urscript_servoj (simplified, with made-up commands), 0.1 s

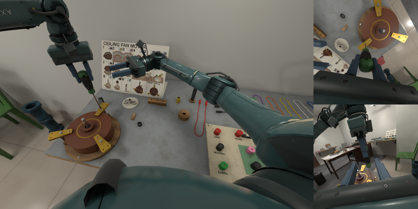R joints 70 20 -65 51 -26 72 -90, 578 5 253, -14 99 0, 99 14 1, 48. L joints 115 17 -114 65 -62 86 46, 561 113 253, 0 1 -100, -7 100 0, 32. Torso joints 397. Base. Head -18 46. Camera 105 -26 507, 66 -22 -72, -32 -95 0
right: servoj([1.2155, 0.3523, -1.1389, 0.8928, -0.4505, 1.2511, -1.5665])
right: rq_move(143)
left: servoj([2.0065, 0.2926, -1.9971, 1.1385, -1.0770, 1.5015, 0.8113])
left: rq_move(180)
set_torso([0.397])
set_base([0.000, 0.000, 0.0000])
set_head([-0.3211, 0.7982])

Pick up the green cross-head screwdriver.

right: servoj([1.2159, 0.3509, -1.1389, 0.8898, -0.4503, 1.2527, -1.5667])
left: servoj([1.9647, 0.3072, -1.9277, 1.1357, -1.1402, 1.5292, 0.2747])
left: rq_move(254)
